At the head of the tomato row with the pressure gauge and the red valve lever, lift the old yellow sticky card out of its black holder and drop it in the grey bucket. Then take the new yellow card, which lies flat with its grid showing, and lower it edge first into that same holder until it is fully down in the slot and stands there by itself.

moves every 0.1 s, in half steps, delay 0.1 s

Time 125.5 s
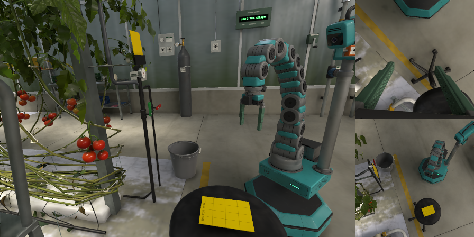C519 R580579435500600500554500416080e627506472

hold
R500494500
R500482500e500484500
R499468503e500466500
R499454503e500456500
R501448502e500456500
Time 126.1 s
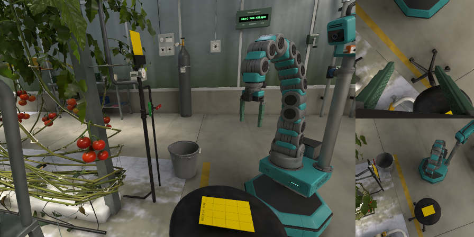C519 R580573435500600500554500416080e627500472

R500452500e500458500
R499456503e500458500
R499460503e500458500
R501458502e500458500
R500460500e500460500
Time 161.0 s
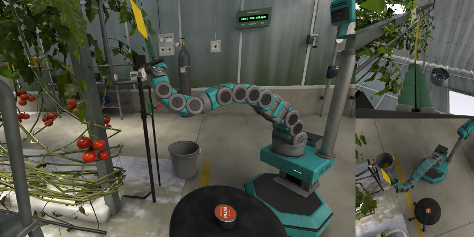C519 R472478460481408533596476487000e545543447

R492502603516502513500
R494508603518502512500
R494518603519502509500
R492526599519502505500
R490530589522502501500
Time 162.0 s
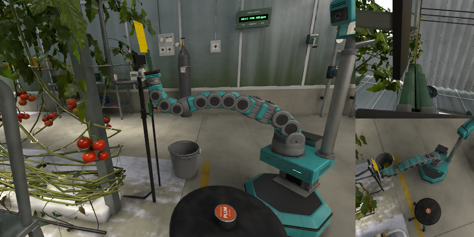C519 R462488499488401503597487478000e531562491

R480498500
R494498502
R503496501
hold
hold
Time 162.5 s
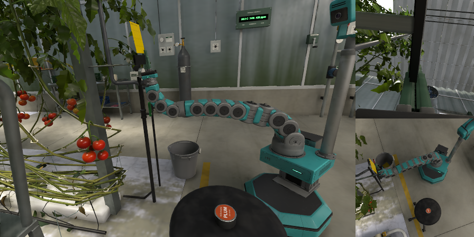C519 R459488500488401503597487478000e528568492

hold
R504496498
R505496496
R507496495
hold
hold
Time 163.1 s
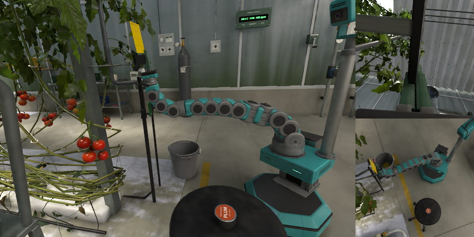C519 R460488499488401503597487478000e528567491

hold
hold
R504500498501500502500
R503506497
R503508497501500502500
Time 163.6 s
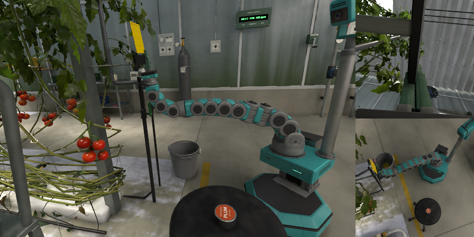C519 R459489499488401503597488478000e528569491

R506506498502500504500
R504510500
R503518501501500502500
R504518498501500502500
R504518498500500504500
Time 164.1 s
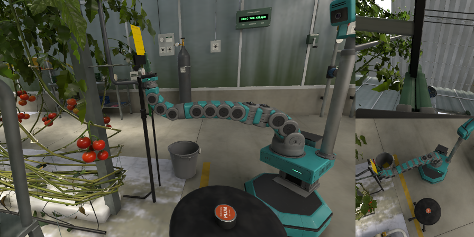C519 R460493499490401502597490478000e527572492

R504518498
R504522498501500502500
R506514499501500502500
R504514500
R502508499501500502500
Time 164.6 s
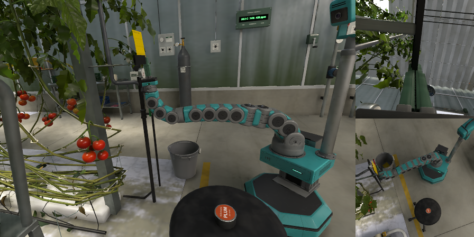C519 R460498499492400502597492478000e525577492

hold
R504500498
hold
R504498500500500500524
R504498500
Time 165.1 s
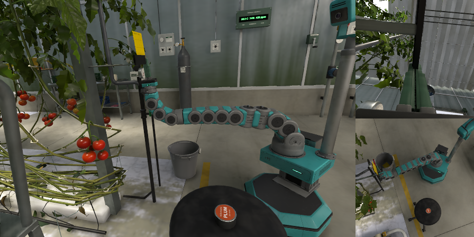C519 R460499498493400502597492478000e524580492

hold
hold
hold
hold
R504496500
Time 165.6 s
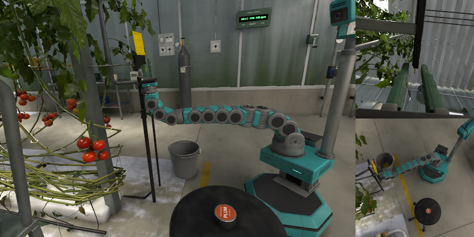C519 R460499499493400502597492478024e525579492

R505496511498500496500
R508496523497500493500
R510488524497500488500
R506484519497500484500
R506478515496500480500
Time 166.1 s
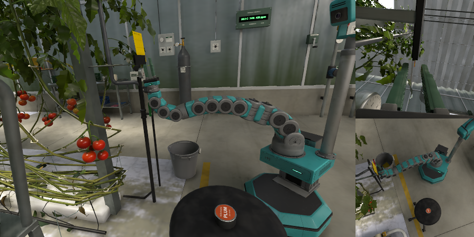C519 R461498503486401504597485478024e530568493

R507470510493500475500
R505466507494500472500
R505464502494500470500
R503466501494500470500e563418475
R504466498494500470500e562422473
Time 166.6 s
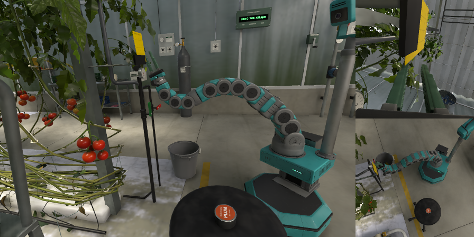C519 R462491505462408509590461480024e545544492

R504466500494500472500e561428480
R502470499493500473500e556436484
R505468496493500475500e555438485
R503474492494500476500e548448486
R503478488496500480500e539458485
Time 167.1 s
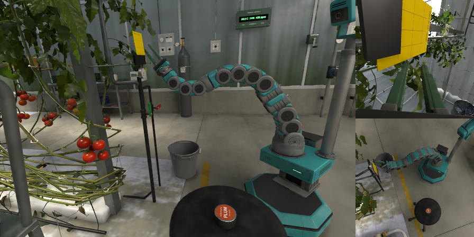C519 R462483505440421514577439483024e561525486

R498488479
R498492475498500496500
R497496473
R498496475
R498496475
